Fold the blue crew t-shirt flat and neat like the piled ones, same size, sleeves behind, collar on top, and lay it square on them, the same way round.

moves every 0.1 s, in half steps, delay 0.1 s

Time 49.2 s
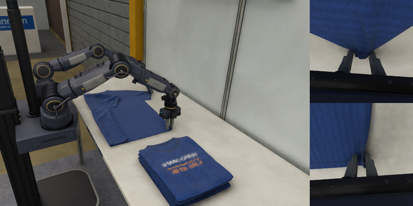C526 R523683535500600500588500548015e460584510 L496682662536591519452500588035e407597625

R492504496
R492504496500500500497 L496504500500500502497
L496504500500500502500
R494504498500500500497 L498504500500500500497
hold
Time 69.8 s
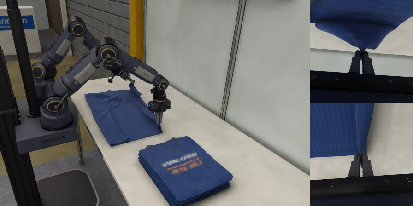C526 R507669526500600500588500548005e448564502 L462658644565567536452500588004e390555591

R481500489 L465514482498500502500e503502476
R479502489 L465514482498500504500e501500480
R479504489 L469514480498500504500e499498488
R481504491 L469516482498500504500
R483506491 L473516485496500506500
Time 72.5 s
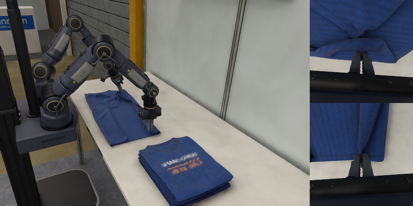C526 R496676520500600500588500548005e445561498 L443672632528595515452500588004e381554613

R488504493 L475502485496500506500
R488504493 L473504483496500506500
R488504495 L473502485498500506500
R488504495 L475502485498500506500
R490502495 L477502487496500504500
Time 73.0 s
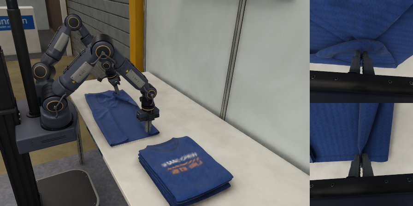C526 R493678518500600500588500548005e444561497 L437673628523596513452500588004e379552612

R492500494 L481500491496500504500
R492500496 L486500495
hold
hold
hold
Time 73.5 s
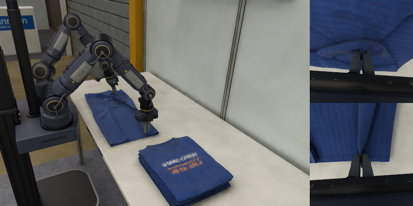C526 R492678517500600500588500548005e444560497 L435673627521597512452500588004e378552612

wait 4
R498500500 L494500496
R496502498 L490502495500500502500
R496504498 L483502491498500502500
R496504498 L479504489498500504500
R496504498 L477506487498500504500
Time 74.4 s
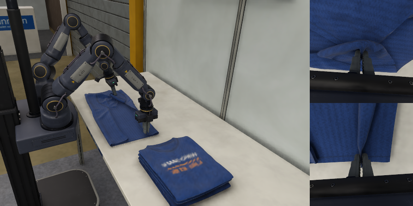C526 R491679517500600500588500548005e444561497 L433674626520597511452500588004e377551612

R494504498 L475508487498500504500
R494504498 L475506487496500504500
R496504498 L477506489496500504500
R496504498 L483504491498500504500
L488502493
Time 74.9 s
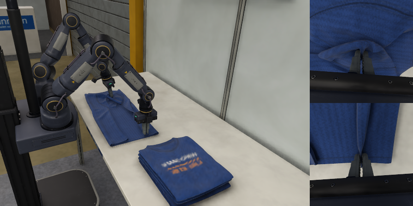C526 R491680517500600500588500548005e445561497 L427676623516598509452500588004e377551612

hold
L496500498
hold
hold
R498500500500500500535 L498500498498500502526
hold
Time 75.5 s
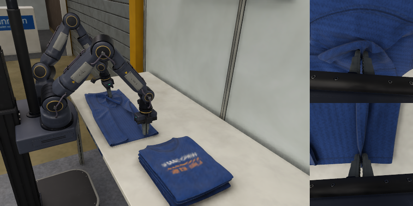C526 R491681517500600500588500548005e445561497 L426676622515598509452500588004e377551612

R498502500 L498502498498500502500
L498502498498500502500
R498502500 L498502498498500502500
R496500498 L496502496498500502500
R492500496 L490502493498500504500
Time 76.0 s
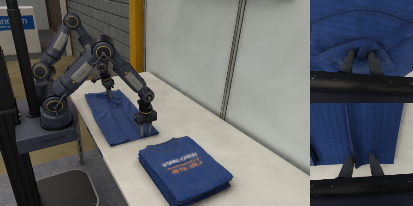C526 R490681517500600500588500548040e445561497 L426677621513599507452500588030e378552613

R486498493 L483502487498500504500
R479498489 L479500481498500504500
R477498487 L475500479498500504500
R475500487 L473500479498500504500
R475500487 L473502477496500504500
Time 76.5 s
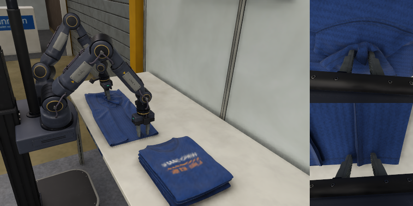C526 R486681514500600500588500548040e443559495 L421677617509599505452500588030e377551611

R475498487 L473502475496500506500
R475498487 L473500477496500506500
R475498487 L473500477496500506500
R475500489 L473500477
R477500489 L473502477498500504500
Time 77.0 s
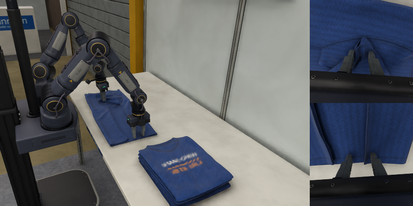C526 R480682511500600500588500548040e440557494 L415678611504600502452500587030e376550610

R481494491 L475500479498500506500
R486476493 L475500481496500506500
R490460495 L479498483496500504500
R490458497500492500500 L485490489498500504500
R488464501500482502500 L492478492498502504500
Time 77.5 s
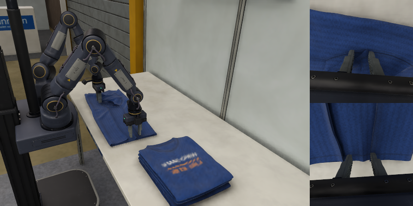C526 R477676509500600500587500549040e435553491 L409678607500600500451500587030e374549609

R488468503500474504500 L496470494496500504500
R488466503500472504500 L498464496496500504500
R488464501502470504500 L500462496496500504500
R486462501502468504500 L500458496496500506500
R486460501502468504500 L500454496496500506500
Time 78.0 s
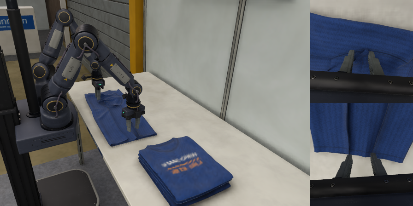C526 R474668509497600501573502568040e429549486 L409669605496600497452500588030e367545610

R484460503500468504500 L502450496496500506500
R484458503500466504500 L504448496496500506500
R484456503502464506500 L508446496496500506500
R484456501502464506500 L510442495496500508500
R484454501502462506500 L512438495496500508500
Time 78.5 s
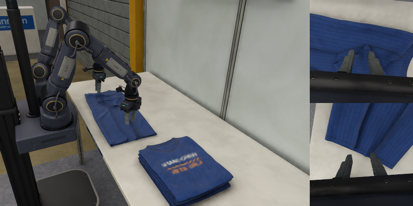C526 R471657510493600501548503587040e422546482 L410656604490599494452500588030e359543610

R482454501502462504500 L512436495496500508500
R482456501502464504500 L514438495496500506500
R484456501500464506500 L518436497496500506500
R484456501500464506500 L520434497496500508500
R484458503502464504500 L520434497496500508500
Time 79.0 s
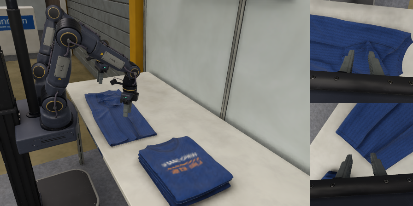C526 R467645510488599499516503599040e416544479 L415639603483598491452500588030e357542609

R484458501502466504500 L520438497496500506500
R486460501502468504500 L520440497496500506500
R486460501500468504500 L522442497496500506500
R486464501500470504500 L522444499496500506500
R486466501500472504500 L520448499496500504500
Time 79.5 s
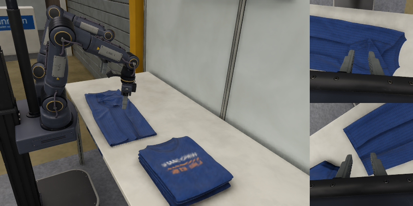C526 R463635511486599496486502599040e410542477 L421623602478597488452500588030e360542608

R488468501502474504500 L518452499498500504500
R490470501502476504500 L516458497498500504500
R492482500 L510474497
hold
R498498500500500500500
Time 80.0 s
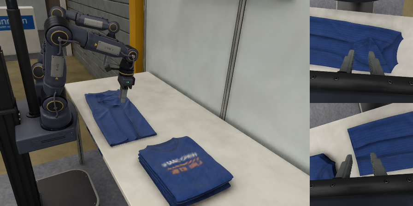C526 R461629511484599495468500595040e408542476 L425613602474596486452500588030e363543608

hold
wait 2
B499497500
B496488500
B492474500
B488461500
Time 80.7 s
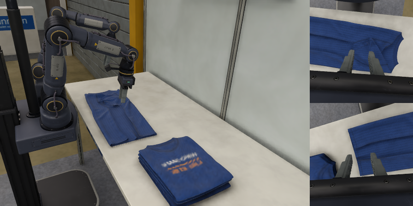C526 R462628508484598494468500595040e409542471 L425614600475596486452500588030e364543603

B485450500
B483443500
R498500498 B482440500
B481440500
B483444500
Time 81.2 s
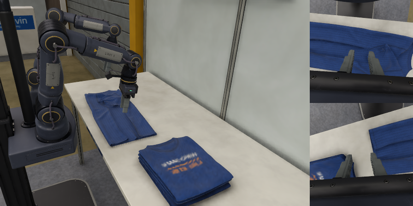C526 R468629479483598495468500595040e415542441 L432614570474596486452500588030e370543573

B484449500
B487459500
B491471500
B496486500
hold
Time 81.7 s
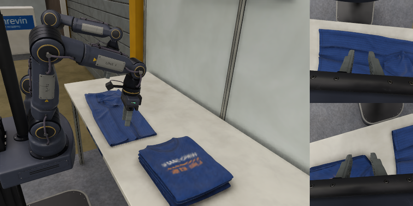C526 R472629457483599495468499595040e419542422 L436613548474596486452500588030e374543554

hold
hold
hold
hold
hold
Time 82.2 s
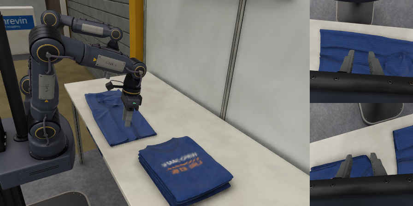C526 R472629457483598495468500595040e419542422 L436614548474596486452500588030e374543554

hold
R492500508500500498507 L512500501500512498516
R489502517502498498500 L526500501498526496500
R487504523502498498500 L532502500498532494500
R485504525502498498500 L532502500498534494500
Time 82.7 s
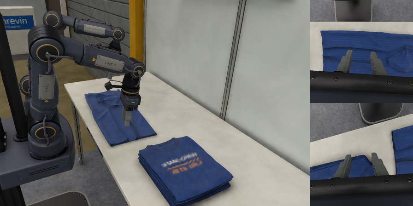C526 R471629460485599495467499595047e419542422 L441614549475596489465502594046e378545554

R483506525502498496500 L532504500500534492500
R485506523 L532504502500532492500
R485506525502498498500 L532506500498534494500
R485506527502496498500 L532508500498534494500
R485508527502496496500 L532508498498534494500
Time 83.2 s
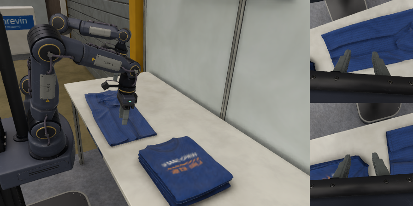C526 R467631467487599497465499594047e419542423 L450616549477597494495505600046e385548554

R483508525502496496500 L532508498500536492500
R483508525504498496500 L532510496500536492500
R483510527504498498500 L534510496498536492500
R485510527504498496500 L534512496498536494500
R485512527502496496500 L532514496498536494500
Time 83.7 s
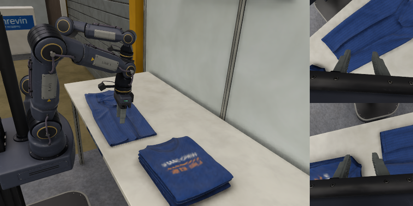C526 R464634473491600499463498593047e420542424 L459618548482598499528506596046e391552553

R485512525502496496500 L530514494498536492500
R485512525 L530514494498536492500
R485512525504498496500 L530514492500538492500
R485514523504496496500 L528516493500538492500
R487514523504496496500 L526516491498536492500
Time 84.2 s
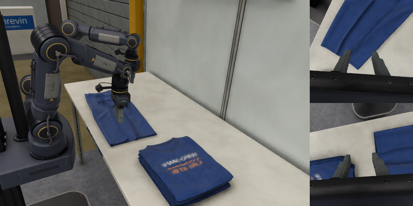C526 R461638480494600500460497592047e421542426 L467622546489599503558504581046e396555553

R487516523502496496500 L525516489498538492500
R487516521502498496500 L525516489498538492500
R489514521504498496500 L521516487498538492500
R489516519504496496500 L519516487498538492500
R489518517502496496500 L519518485500538494500
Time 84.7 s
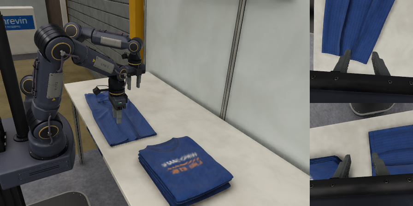C526 R458642485497600503457497590047e423542428 L474627543496600503583501556046e399557554

R491518517502498498500 L517520485500538496500
R491516515 L515520483498538500500
R491518515 L515520483498538502500
R491520515 L515522483500538502500
R491522515 L515526483500538500500
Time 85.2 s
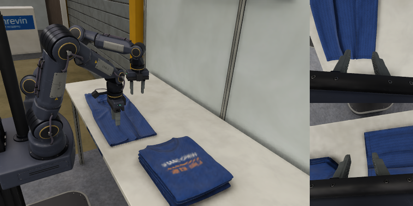C526 R456647489498600503457496590047e427543432 L479633539497600503597502524046e404562553

R491522513502498500500 L513528481500538500500
R491522513 L513530481500538502500
R493522512 L513530481500538502500
R493524512 L513532481500538502500
R493524512502500500500 L513532483500538502500
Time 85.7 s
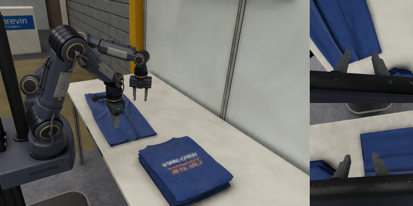C526 R455654493498600504456496590047e431544436 L483641534497600504599503490046e410568552

R491526511 L513536481498538502500
R493524510 L513536481498538500500
R495524510 L513538481500538500500
R495524510 L513538481500536502500
R494526508 L513540481500536502500
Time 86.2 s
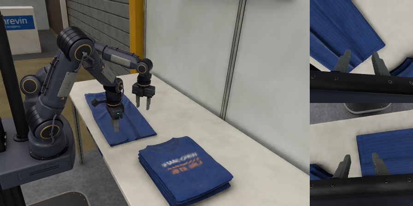C526 R453661495498600505456495590047e436546441 L487651529496600505590505457046e416575550

R494526506502500500500 L513538481500536500500
R494524506 L511540481500536500500
R496524506 L511540481500534502500
R496524506500498500500 L511542481498536502500
R496524504 L511540481498534502500
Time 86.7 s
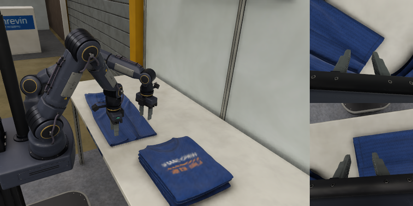C526 R453668497497600505455494589047e440548446 L491662524496600506571507430046e421583547

R496522504 L509540481500534500500
R498522504502500500500 L509542479500534500500
R498520504 L509542481500534500500
R498520502 L509538483500530502500
L503524488500520500500
